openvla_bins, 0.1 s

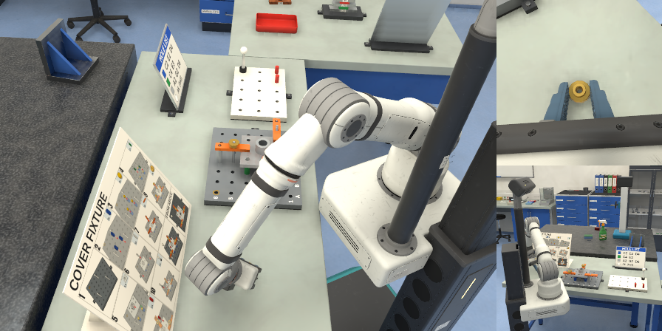R -3 233 1096, 32 16 93, 86 36 -36, 27. Base. Camera 1816, 4 -71 -70

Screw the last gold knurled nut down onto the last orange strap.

128 127 128 110 124 129 42 128 128 128
